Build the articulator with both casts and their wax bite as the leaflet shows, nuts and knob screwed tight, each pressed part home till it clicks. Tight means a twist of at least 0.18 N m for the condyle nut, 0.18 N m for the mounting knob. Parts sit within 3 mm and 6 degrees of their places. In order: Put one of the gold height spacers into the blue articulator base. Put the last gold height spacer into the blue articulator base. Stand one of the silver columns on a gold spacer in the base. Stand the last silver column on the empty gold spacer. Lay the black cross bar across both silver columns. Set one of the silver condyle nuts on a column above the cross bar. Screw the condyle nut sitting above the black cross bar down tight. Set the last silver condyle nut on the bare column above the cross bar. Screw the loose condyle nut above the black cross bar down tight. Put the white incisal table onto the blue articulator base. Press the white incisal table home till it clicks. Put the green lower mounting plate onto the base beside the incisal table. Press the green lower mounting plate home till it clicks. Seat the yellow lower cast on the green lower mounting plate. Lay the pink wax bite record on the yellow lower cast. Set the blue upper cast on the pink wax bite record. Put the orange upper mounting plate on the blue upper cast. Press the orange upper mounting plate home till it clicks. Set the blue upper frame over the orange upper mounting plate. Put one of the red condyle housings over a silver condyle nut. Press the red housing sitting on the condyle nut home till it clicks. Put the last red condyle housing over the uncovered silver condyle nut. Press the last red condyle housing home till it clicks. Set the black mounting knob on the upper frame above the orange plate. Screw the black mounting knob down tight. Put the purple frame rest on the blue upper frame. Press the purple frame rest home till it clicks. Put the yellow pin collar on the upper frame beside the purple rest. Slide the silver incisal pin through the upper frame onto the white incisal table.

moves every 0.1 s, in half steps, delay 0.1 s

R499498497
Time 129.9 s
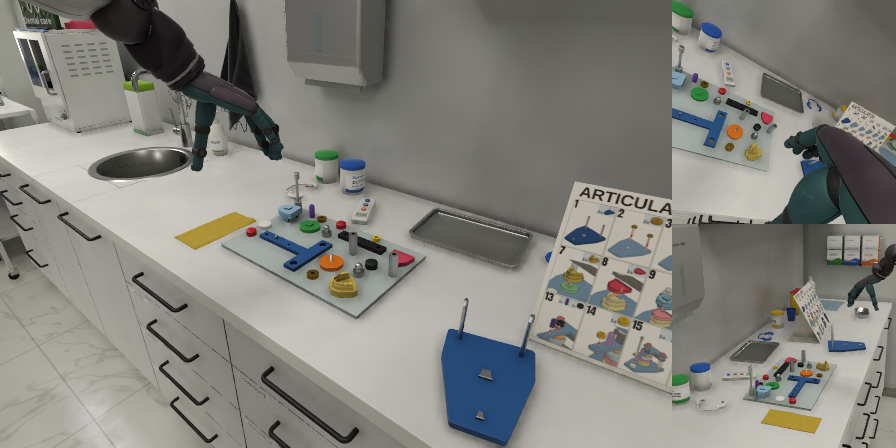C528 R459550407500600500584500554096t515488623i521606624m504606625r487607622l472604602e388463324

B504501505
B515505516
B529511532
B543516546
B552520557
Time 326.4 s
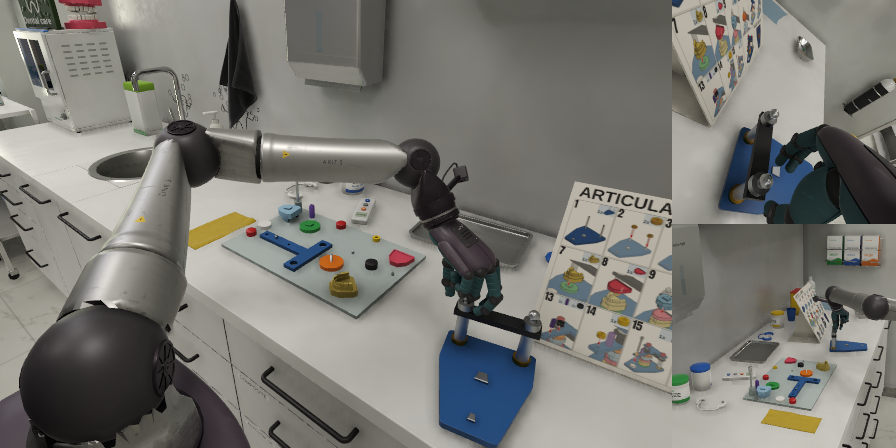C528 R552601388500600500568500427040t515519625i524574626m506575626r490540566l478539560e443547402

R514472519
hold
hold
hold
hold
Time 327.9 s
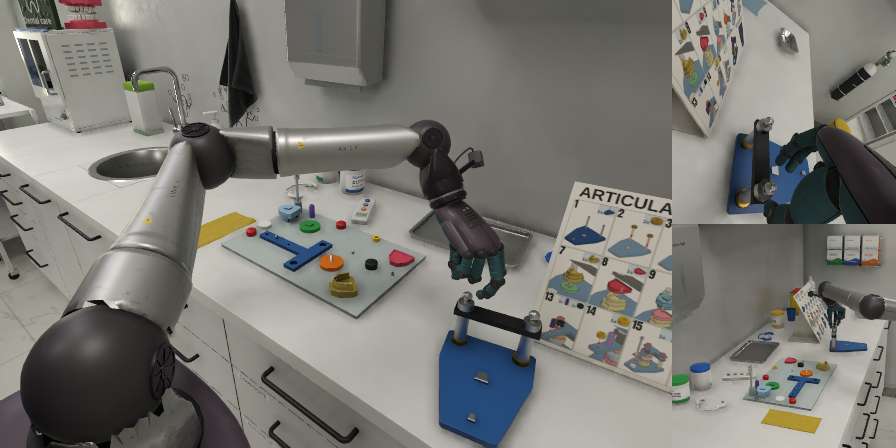C528 R554599391500600500559500419040t515519625i524574626m506575626r490540566l479539560e447548403

R500552497
R499530496
hold
hold
hold
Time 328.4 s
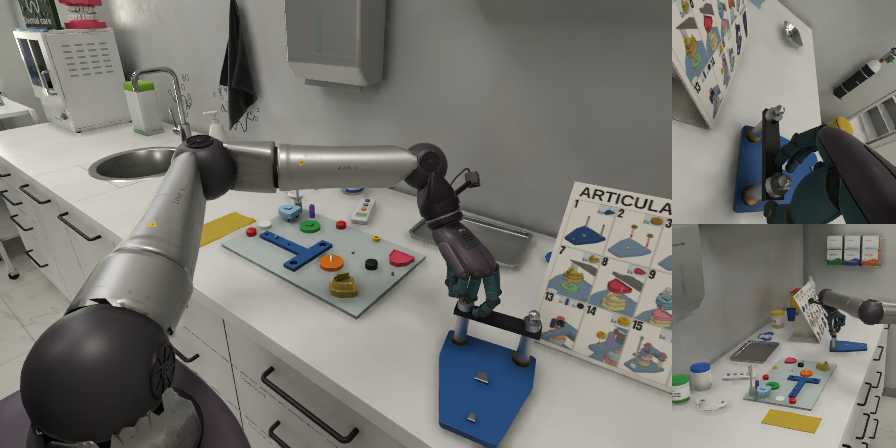C528 R554607391500600500559500419040t515519625i524574626m506575626r490540566l479539560e447553404

hold
Rt500501500i500499500m500499500
R500498497500496500500t500507499i499496499m500496499r500500499l500500499
R500496497500472500500t500501500i500499500m500499500r500499500l500501500
R500496497501444499500t500501500i500499500m500499500r500499500
R499496496501420499500t500498500r500500501e457432482
R499496496501408499500
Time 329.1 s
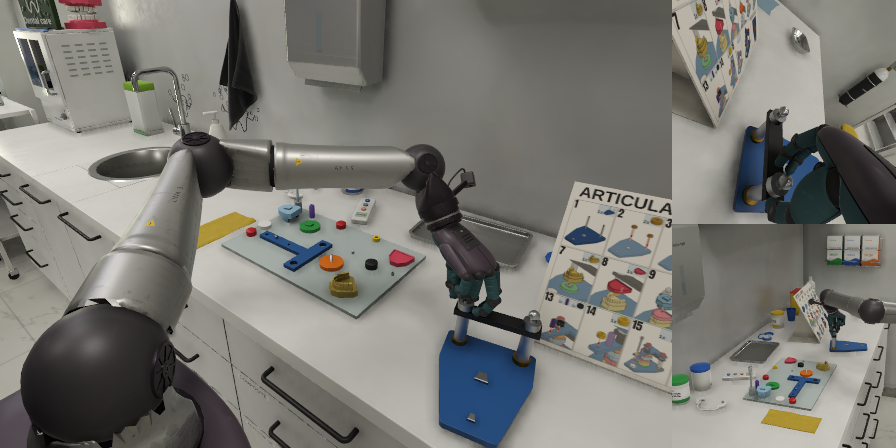C528 R554607391500600500571500430035t515522624i524573625m506573625r490540566l479540560e443548403

R499498496500404500500l500499500
R500500497499404499500e506366447
R500502497499412499500
R499502496499424499500
R500500494500448497500
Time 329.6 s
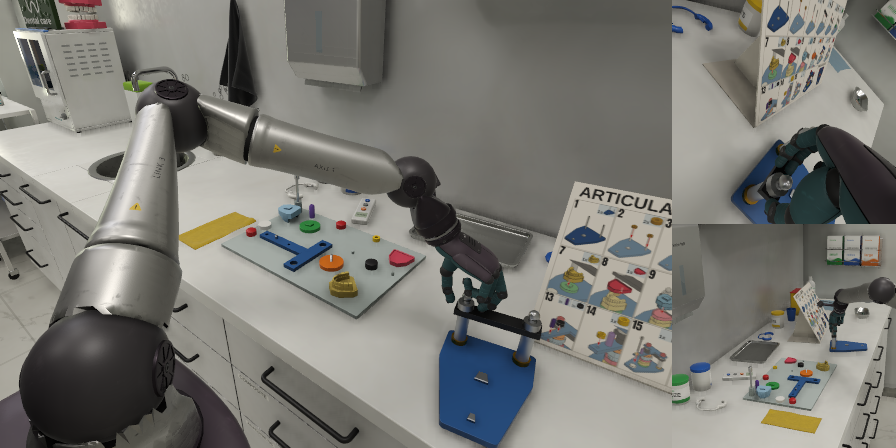C528 R554608391499600500599501484036t515521624i524572625m506572625r490540567l479539560e445524393

hold
R500498497
Rt500506500i500494500m500494500
Rt500512500i500488500m500488500
Rt500509500i500492500m500492500
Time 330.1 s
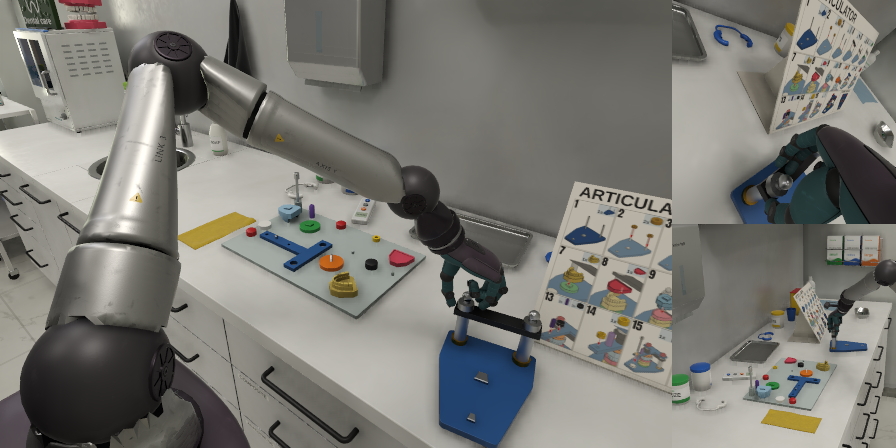C528 R554608391500600500600500502030t515524624i524569625m506569626r490540567l479539560e448516387

Rt501505499i499497499m500497499r500500499l500500499
Rt501512496i499497498m500497497r500500497l501500498
Rt502519493i499492497m500493496l501500497
R500498497500502500500t502519494r500500497
R501498499500516500500t502519494i499491497m500492497r500500497l501500497
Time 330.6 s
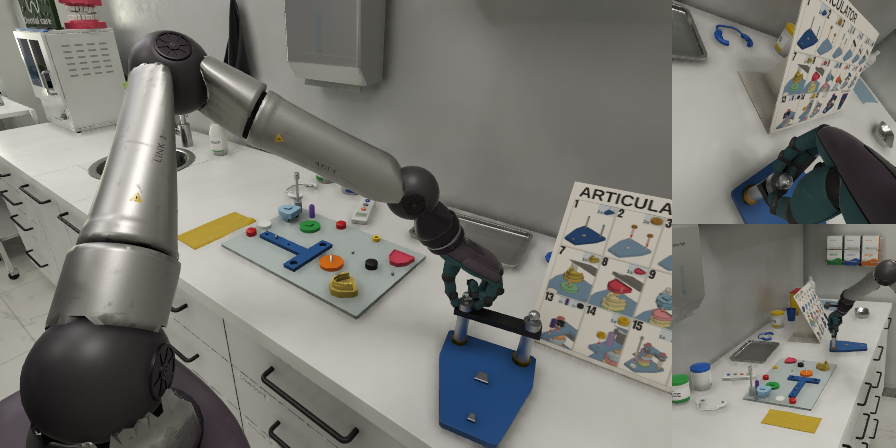C528 R554608391500600500600500502019t515530624i524564625m506563624r490540564l479539558e448516387

R501498499500534500500r500500497
R501498499500552500500r500500497l500500498
R501498499500566500500r500500497l500500498
R500498497500576500500t504519494i498492498l500500498e472636562
R500498497500578500500t506519494r500501497l500501498
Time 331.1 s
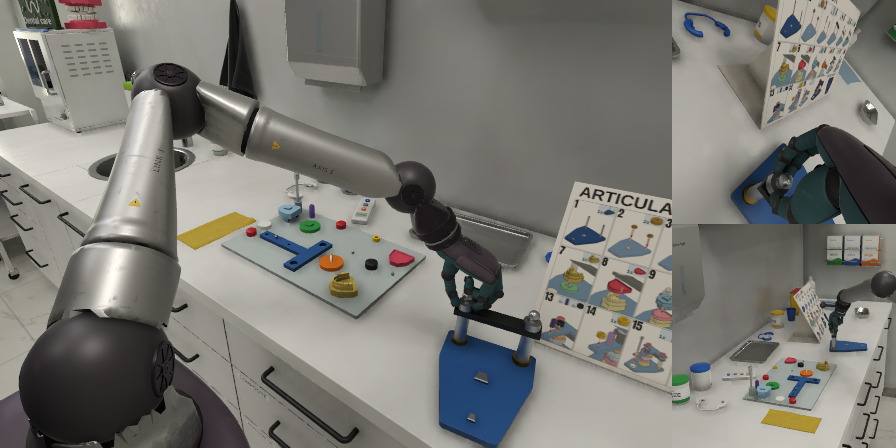C528 R554608391500600500597501476018t511530623i524562624m506563624r490540560l479539554e441533397

R500498497499560499500
Rt509519494m499491497l500501499
hold
Rt511519494r499501499l500501499
hold
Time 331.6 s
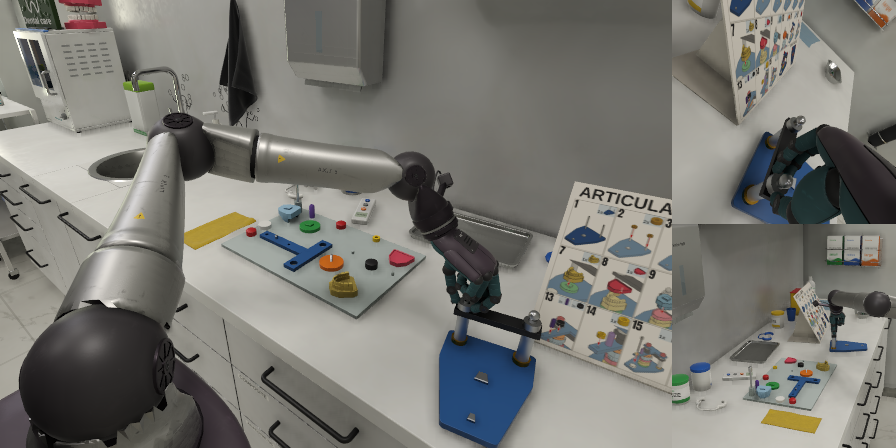C528 R554608391500600500585500448018t513530624i524562625m506564625r491541557l479540552e441545402

hold
R499500496500522500500t504519494m500490496r500502499l500501499
R499500496501544501500
R500500497500562500500
R500500497500566500500e540554512
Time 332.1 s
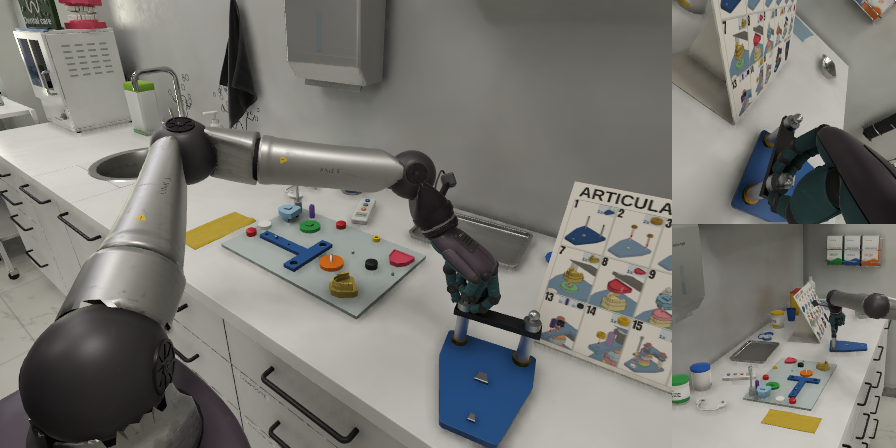C528 R554608391500600500581500441017t515531624i524563625m506564625r490543556l478542551e442547402

R499500496500550500500
R499498496500532500500t509518494
hold
Ri498490497m500492497
hold
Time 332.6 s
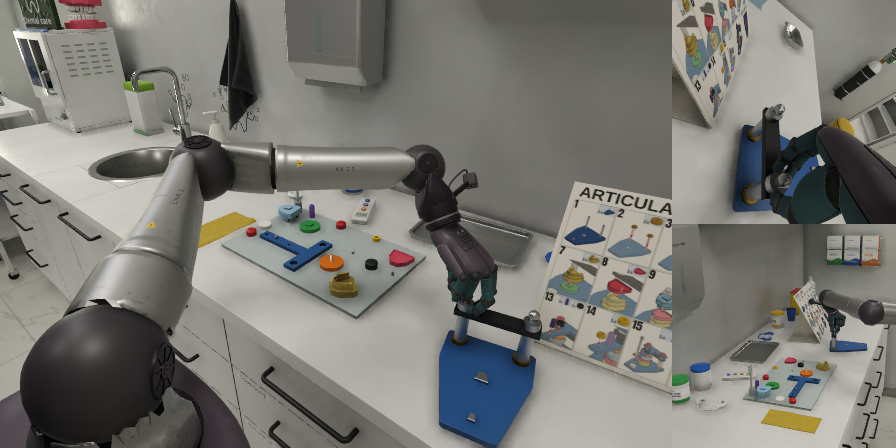C528 R554608390500600500559500419017t513531623i524564625m506563624r490543556l478542551e447554404

hold
Rt507514496i499493498m499494498
Rt502505499i500497499m500498499
Rt500499500i500501500m500501500
Rt500497500i500503500m500503500
R501500499t501495500i500505500m500505500
Rt502492500i500508500m500509500r500498504l500499504
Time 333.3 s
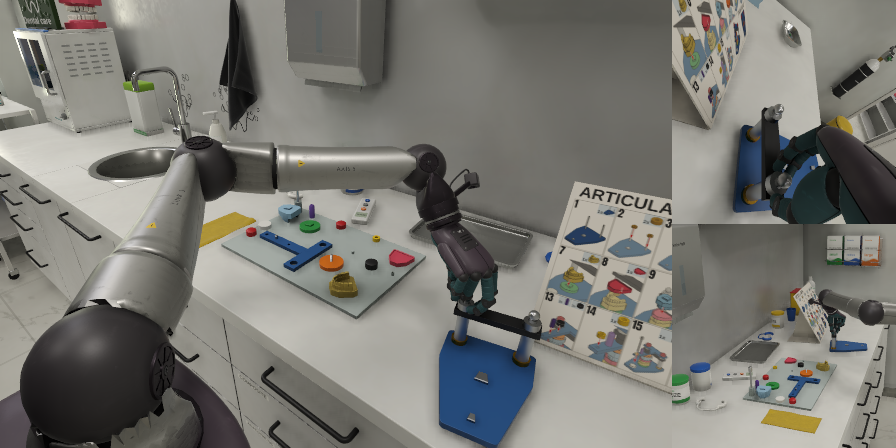C528 R554608391500600500558500419024t512527624i524567625m506566625r490543556l478542551e447554404

Rt502494500i500506500m500507500r500499504l500499503
Rr500498507l501498506
R500492497l500500503
R500462497t501500501r500500503l500500503
R496428504500496500500m500500501r500500502l500500502
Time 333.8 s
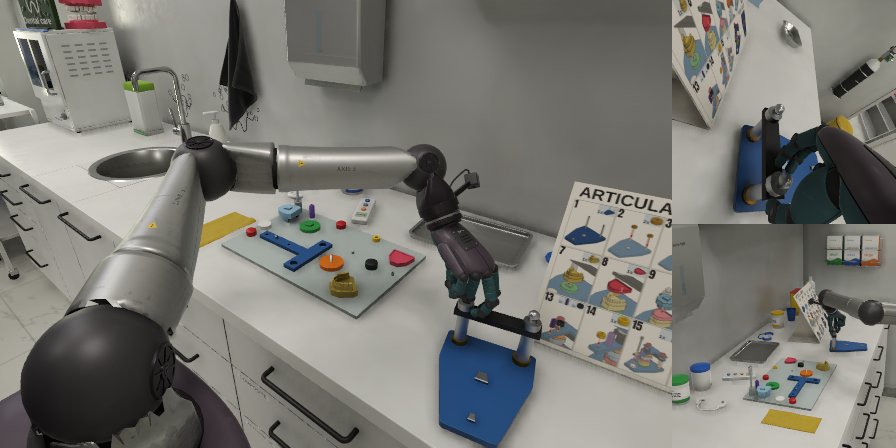C528 R554607391500600500558500419036t514521624i524572625m506573625r490541563l478540557e447553404

R465416536500476500500r500500502e453454489
R429422571501454501500t500494500i500506500m500506500e410454483
R396448606501434501500t500494500r500500502l501500501
R379468620500422500500
R373486628500416500500e362462456
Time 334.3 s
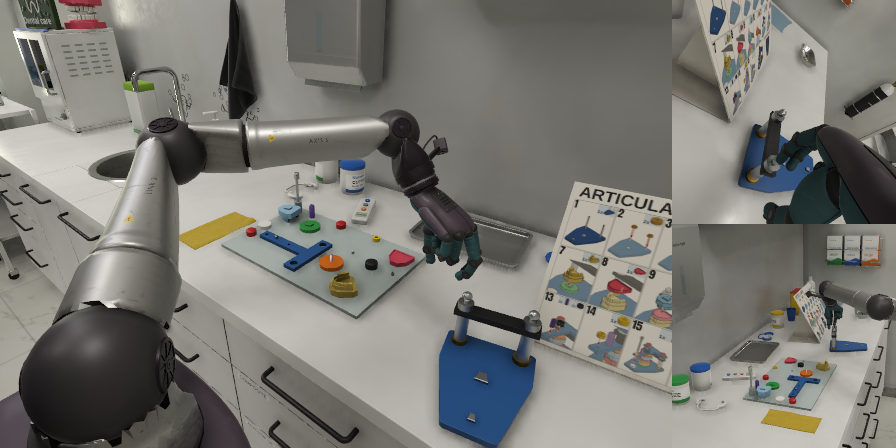C528 R541594404500600500579500439047t515516625i524578625m506578625r490541566l479540559e431544400

R370496631500414500500l500499501e373464450
R370504631500412500500e389466446
R370508634503412500500e403464444
R369512632503412500500
R370514634503412500500
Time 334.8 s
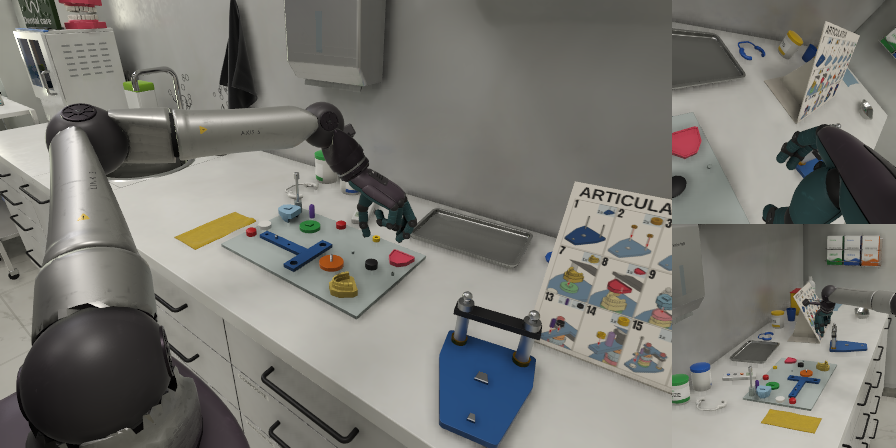C528 R516595430500600500600500493048t515516625i524578625m506579625r490541566l479539560e409537390

R369516632501412499500
R371518632501412499500e471460461
R370522631500412500500e486462469
R370526631501412501500e501466480
R370528631503412500500
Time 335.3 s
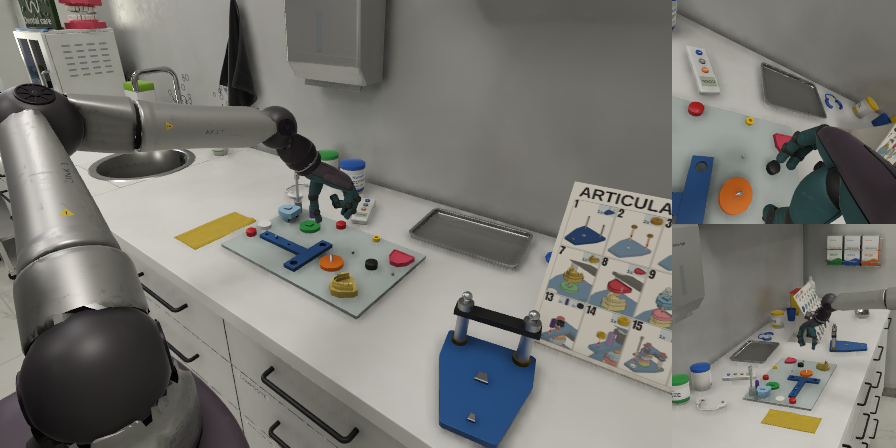C528 R491599456500600500587500550048t515515625i524578625m506579625r490541566l479539560e403529383

R373532631503412500500
R373536631503412500500
R374540630503412500500e556492528
R376548628503412500500
R380556624503414500500
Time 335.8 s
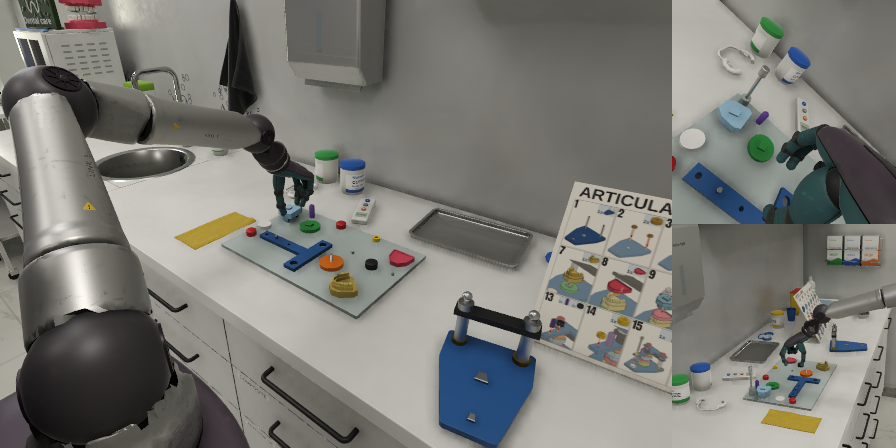C528 R466606482500600500544500590048t515515625i524578625m506579625r490541566l479539560e411526385

R391566612503422500500
R408568595503434500500
R438552563503456503500
R468530533
hold
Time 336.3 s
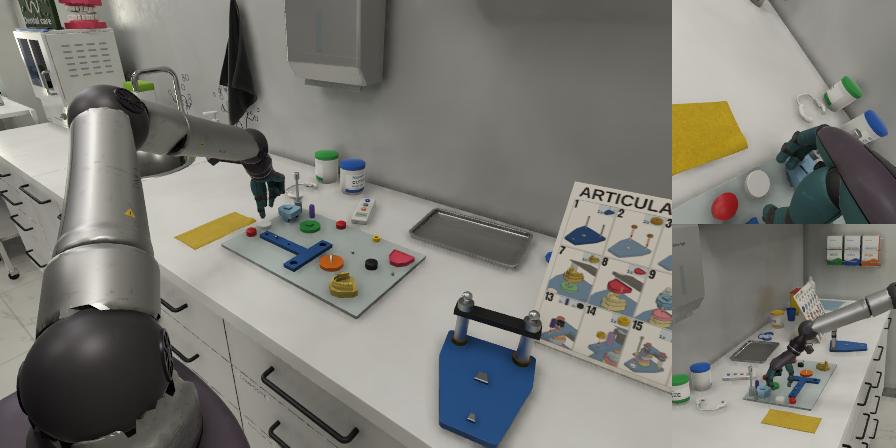C528 R449617499500600501505499600048t515515625i524578625m506579625r490541566l479539560e422533394

hold
hold
R501500499500500500500
hold
hold
R499528496e495520507
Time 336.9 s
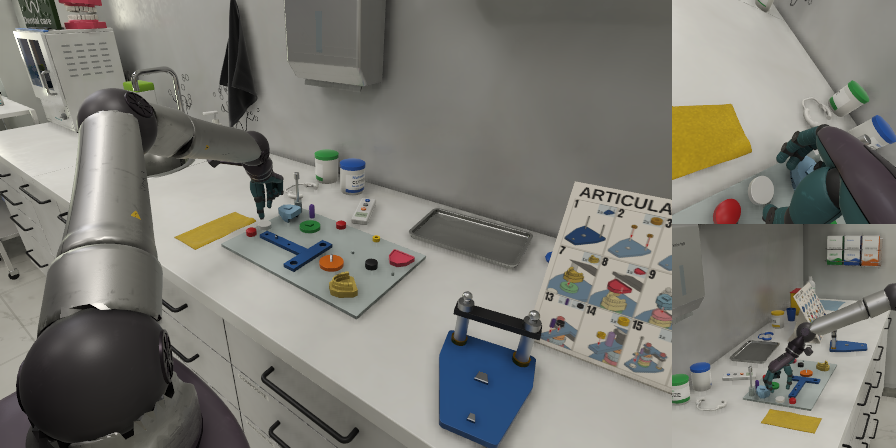C528 R449618500500600501504499600048t515515625i524578625m506579625r490541566l479539560e423534394

R498556494501500499500e495532512
R498566494
R499554496
R500530497
Rt500506500i500494500m500495500
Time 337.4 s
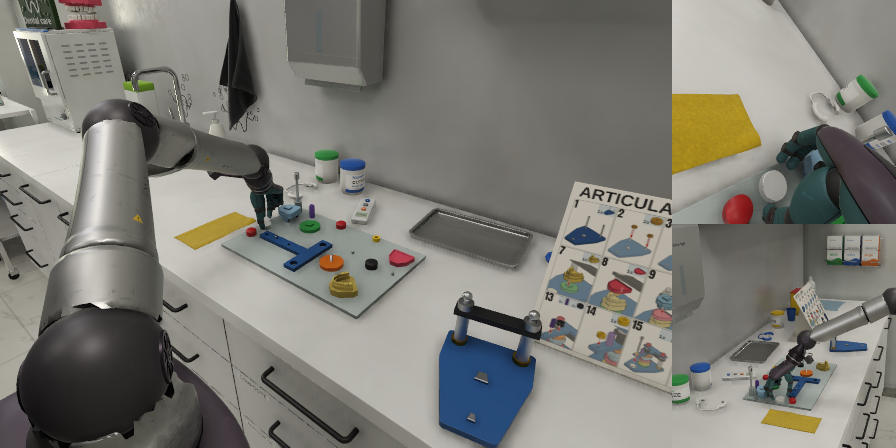C528 R449627500500600501504499600048t515515625i524578625m506579625r490541566l479539560e423539396

R500506497t500512500i500488500m500488500
hold
Rt501504499i499499500m500499500r500500499
Rt501509498i499499499m500499499r500500497l500501498
Rt501510498i499498499l501500497
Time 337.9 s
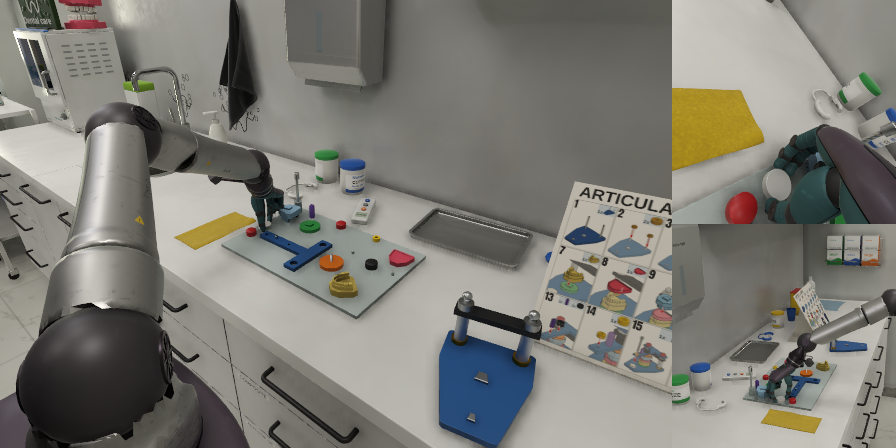C528 R449629499500600501504499600033t515522625i524570625m506571625r490541566l479539560e423539396

R500494497501502501500t501508498m500497499r500500497l501501497
R502464496497506508500i500496499m500497499r500500497l501501497
R506428495492512518500m500496499r500500497
R516384485481520533500t500507499r500500497l500500498
R527358473470528545500i499496500r500500497l500500498
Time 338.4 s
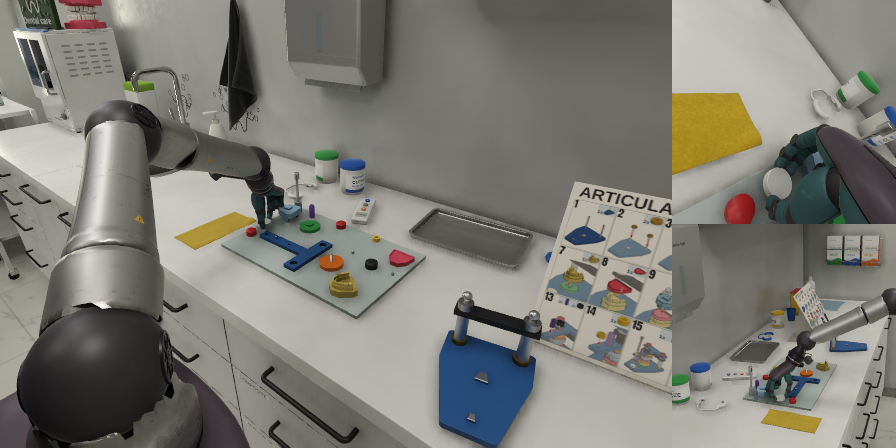C528 R449623499495600499507501600030t515525624i524570625m506570625r490541561l479540555e424536395

R542346454461534553500e564454494
R555348438456536555500r500501497l500501498e575458495
R567362416453536555500e584458492
R577376400450534555500e591462491
R588398385446532553500r499501499l500501499
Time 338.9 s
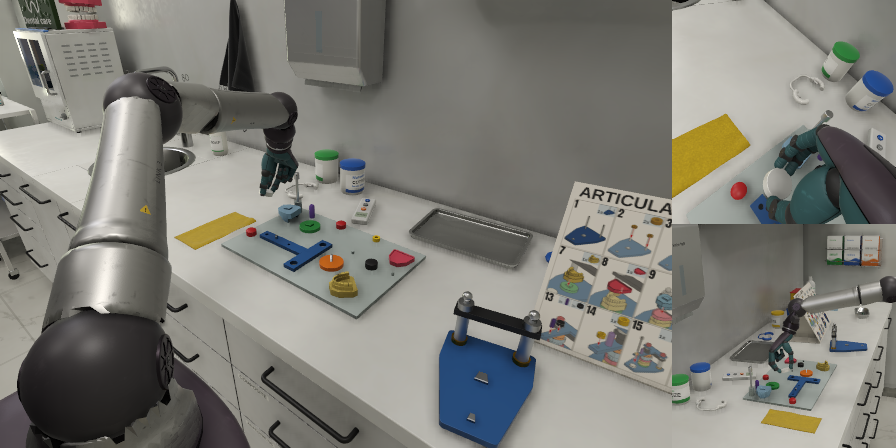C528 R456596489460589479523532592030t515525624i523570625m506570625r490541557l479541552e438526393

R593420375444530552500
R591448377446524548500
R579472387452520542500
R554488420467512529500
R531496454481506517500
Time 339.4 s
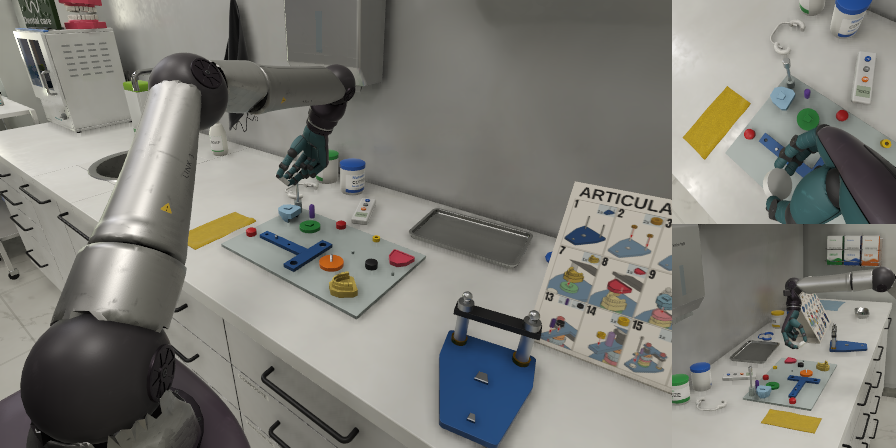C528 R471582467430562464523567571030t515525624i523569625m506570625r490542557l478542551e454523392

R511498479
hold
hold
hold
R519500467507496496500e486482491
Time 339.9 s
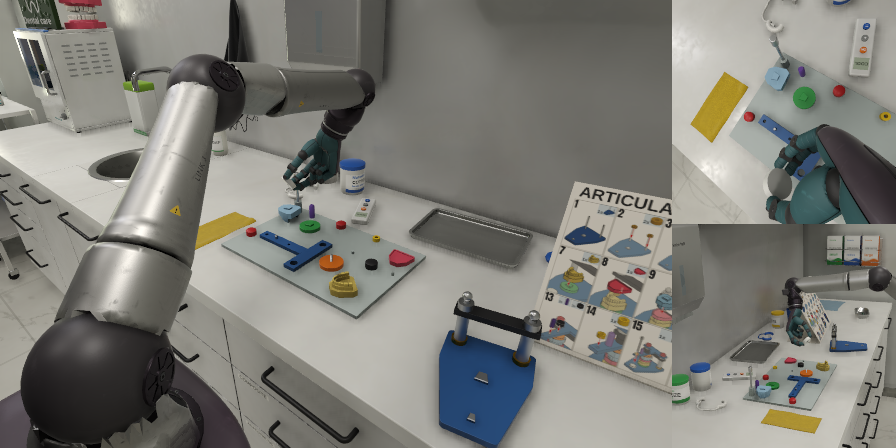C528 R474582463427556461520572566030t515525624i523569625m506570625r490542557l478542551e456523392

R538502437515494492500e477458475
R563506399525490486500e473434457
R579508374531486483500e479422443
R588514358534482481500e490422437
R591518353534480478500e500426433
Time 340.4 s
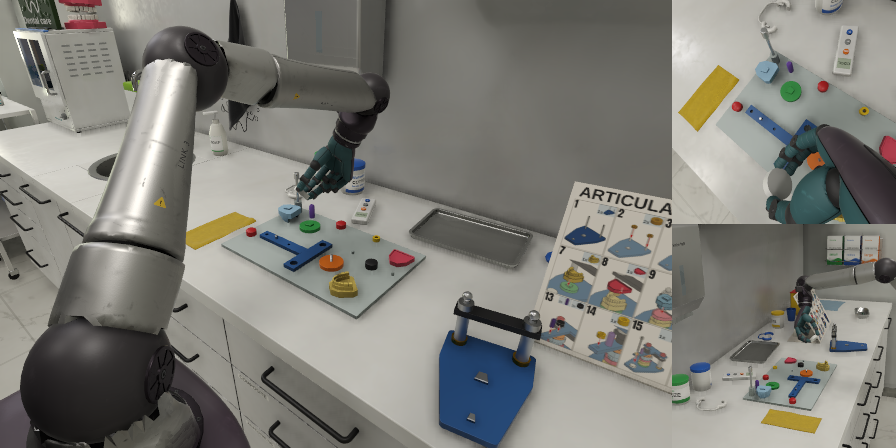C528 R485584446434567466521560577030t515525624i523569625m506570625r490542557l478542551e452512384

R591520350534478478500e511434434
R593522348533476476500e521444436
R593524348533476476500e529452439
R591526350531476475500e536460444
R591530350531474475500e543468449
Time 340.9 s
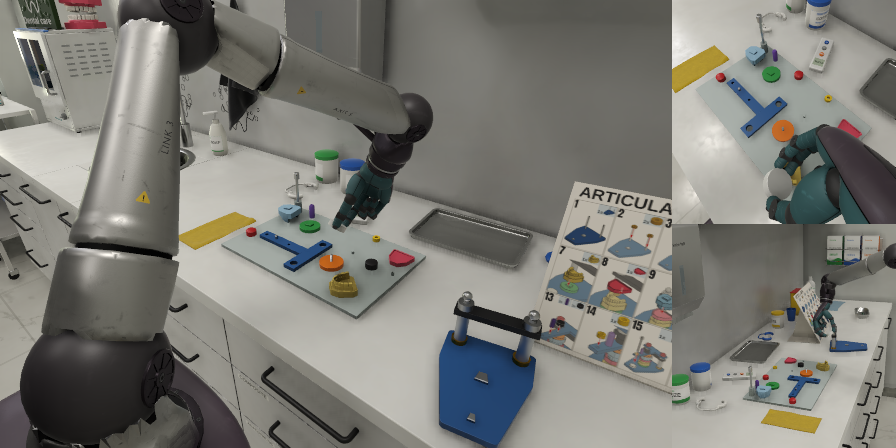C528 R502588421448581473516540590030t515525624i523569625m506570625r490542557l478542551e455502374

R591532350530474473500e551476455
R590536351528472475500e561484460
R590538351527472473500e567492464
R588542352527472473500e577502469
R587546354526472472500e585510473
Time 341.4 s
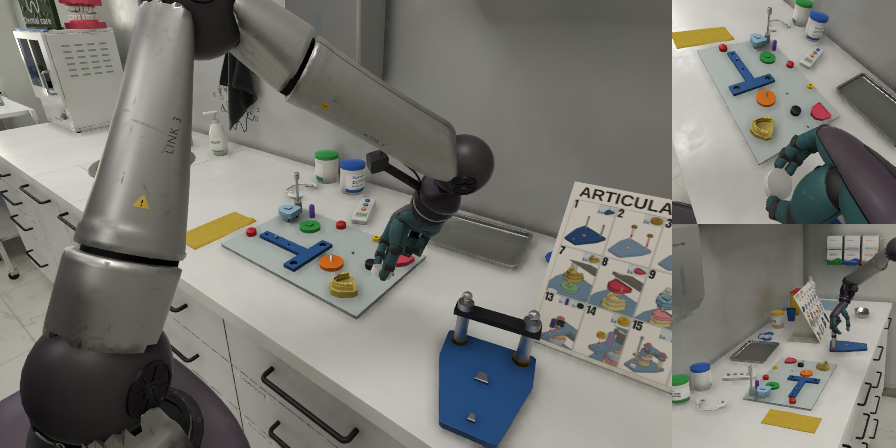C528 R520596393466592483505520598030t515525624i523569625m506570625r490542557l478542551e465497365

R587552357524472473500e594520473
R585558358523470472500e604528472
R584568362522470470500e611540471
R581578365519470470500e615548467
R570584380517472471500e613556467
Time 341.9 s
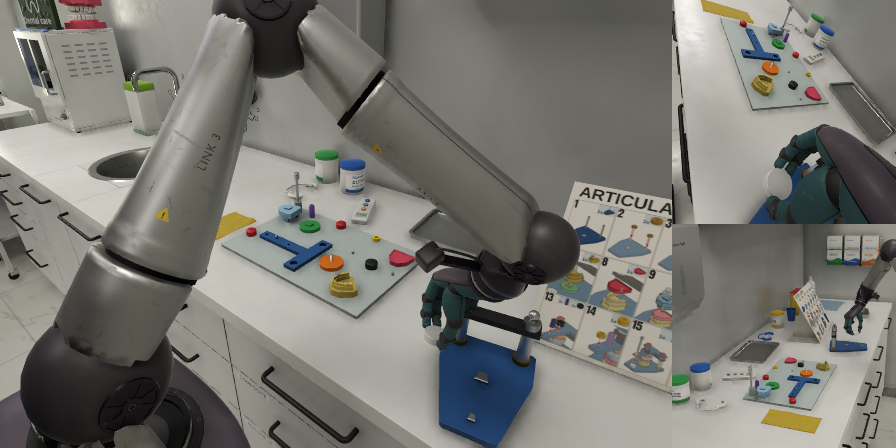C528 R540608364488599495486503599030t515525624i523569625m506570625r490542557l478542551e487503358

R559584397516476475500t499507499i500496499r500501499e601556467
R538562431511484482500e572544476
R519536462
R507514486503496495500
hold
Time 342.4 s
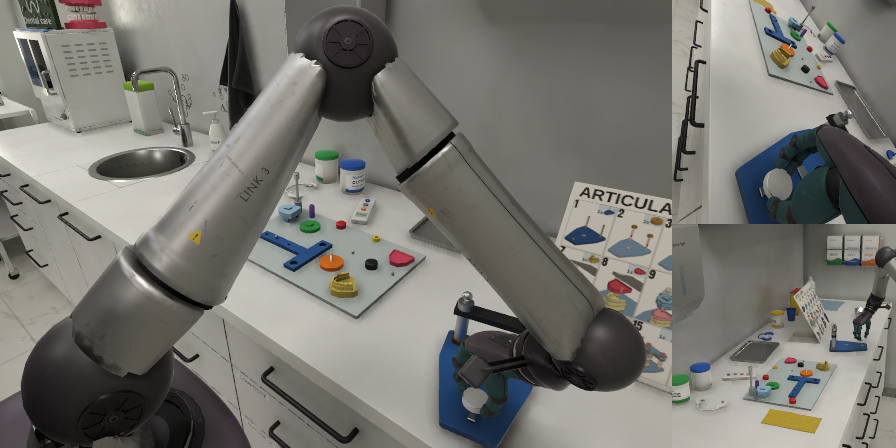C528 R548620351499600501476498597030t513524624i524569625m506570625r490543556l478542551e501510354

Rt502507498i500497499
hold
R499502499
R497518500499500501500
R496534498497500503500
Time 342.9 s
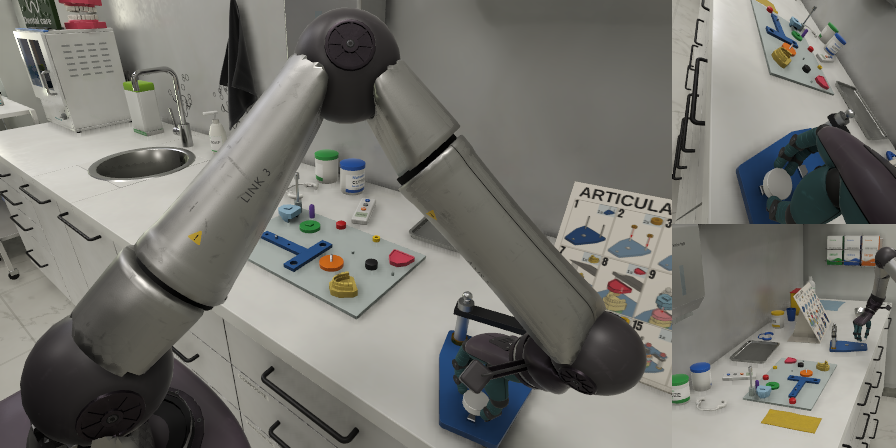C528 R548621351499600501476498597030t514524624i524569625m506570625r490543556l478542551e501511354

R496542498
R499538499498500504500
R499524499
R499512499
R499504499500500500500
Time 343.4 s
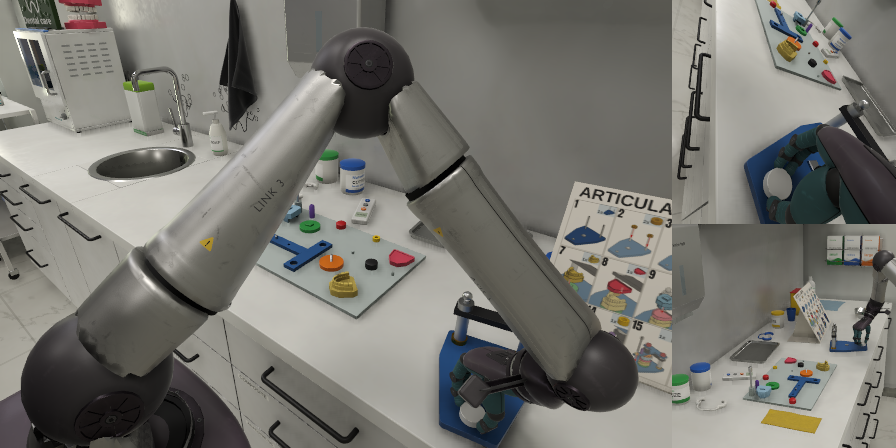C528 R548627351497600500476499597030t514524624i524569625m506570625r490543556l478542551e505515355

hold
hold
hold
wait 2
R497498500
R496498501
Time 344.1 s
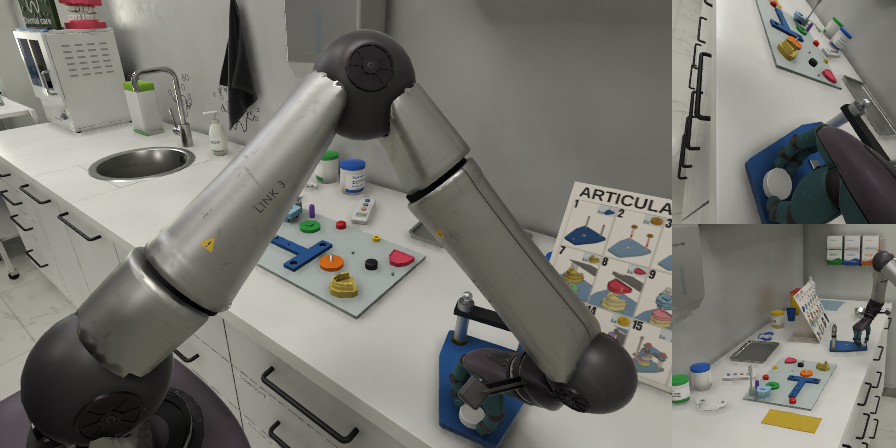C528 R548627351497600500476499597030t514524624i524569625m506570625r490543556l478542551e505515355

hold
hold
hold
Rt501504500i500498500m500499500
Rt500501500i500501500m500501500
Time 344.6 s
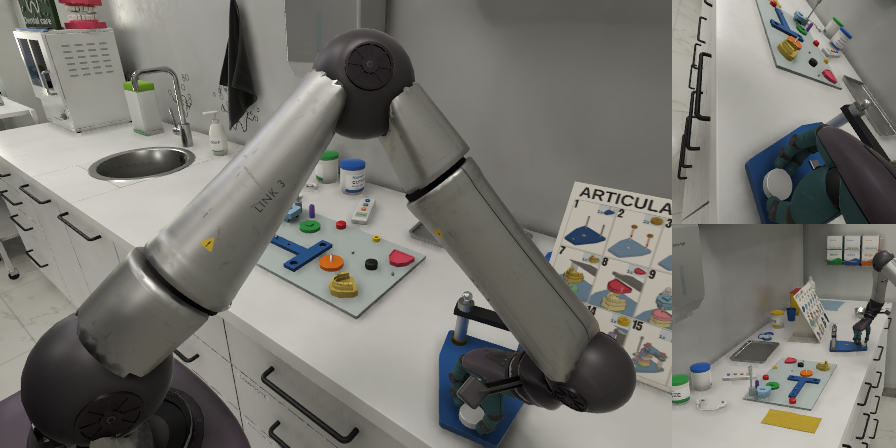C528 R548627351497600500476499597030t514524624i524569625m506570625r490543556l478542551e505514355

Rt500498500i500503500m500502500
Rt500496500i500505500m500504500
Rt500495500i500505500m500505500r500499502l500499501
Rt501495500i500504500m500505500r500497503l501498505
Rt501497500i499503500r500498506l500499503
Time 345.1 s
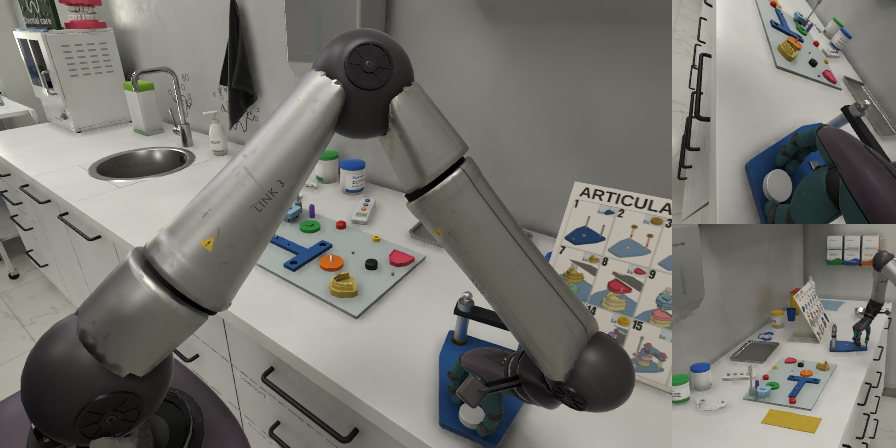C528 R548627351497600500476499597040t514519624i524574625m506574625r490542557l478541552e505514355

Rr500499504l501498504
R499492499l501498503
R499478499r500500502
R499470499500500497500t500512500i500489500m500489500r500500504l500500503
R497474497500500494500r500500504
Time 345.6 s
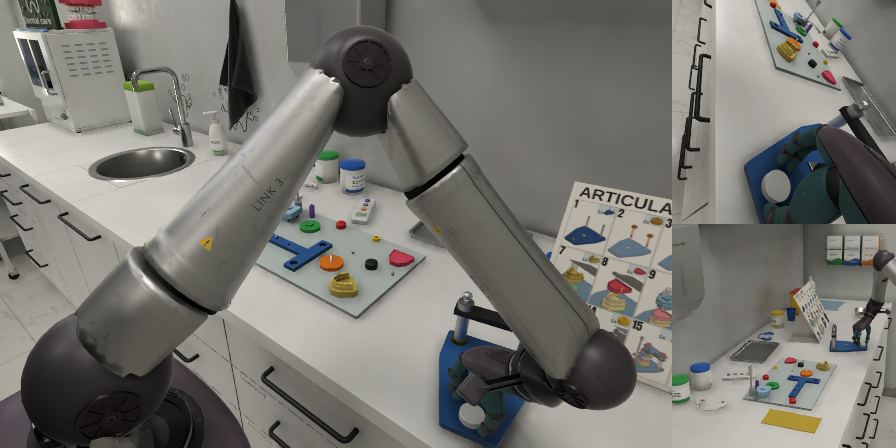C528 R548625351497600500476499597040t515519624i523574625m506574625r490540563l479538558e504513354

Rt500511500i500489500m500489500
Rt500504499i500499500m500498500r500500501
Rt502518494i499492498m499492497r500500498l501500498
Rt500503499i500498499m500498499r500500499l501500500
Rt501512497i499493499m500493498r500500498l500500499
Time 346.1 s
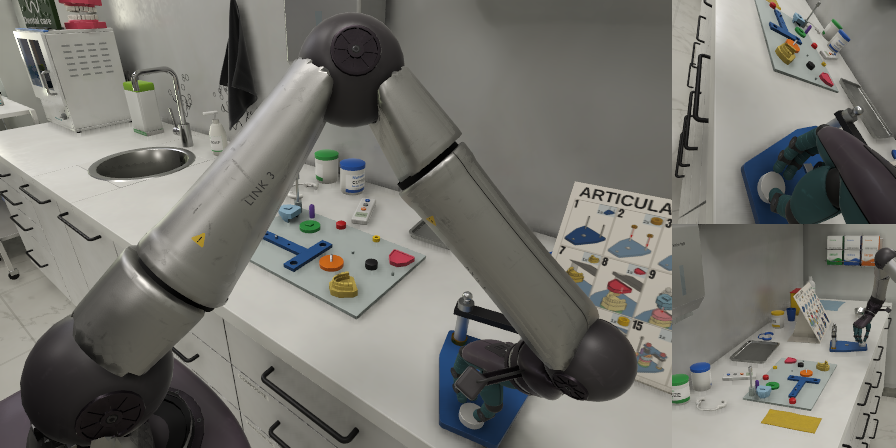C528 R548623351500600500476500597007t516538621i523561624m506561623r490540565l479539558e502511354

Rt499494503i501500501m500499502r500500501l500500501
Rt499496503
Rt500505499i500497500m500497500
Rt503527488i498487495m499487494r500501498l500501498
Rt500498501i500500501m500501501r500500501l500500501
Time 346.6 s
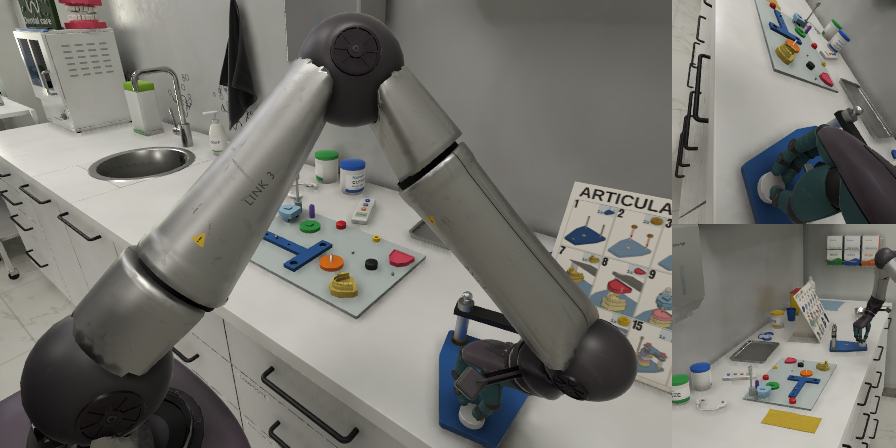C528 R548623351500600500476500597000t516545621i523556624m506555623r490540565l479539559e502511354

R499504499r500500501l500500501
R499512499e505510509
R499520499
R500524500t500498500i500501500
R500526500
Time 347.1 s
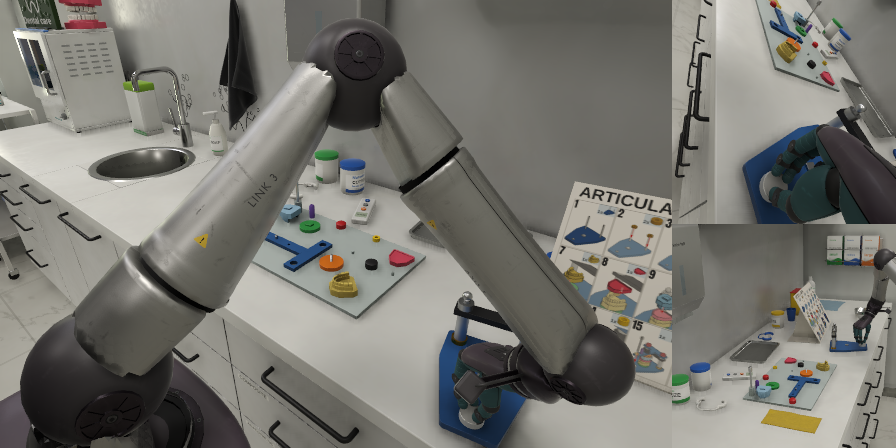C528 R548625351500600500476499597010t515534625i524559625m506560625r490540566l478539560e503513355

R499532499t500499500
R499534499
hold
Rm501501500
Ri500502500m501502500
R499534499i500502501
Rt500499501
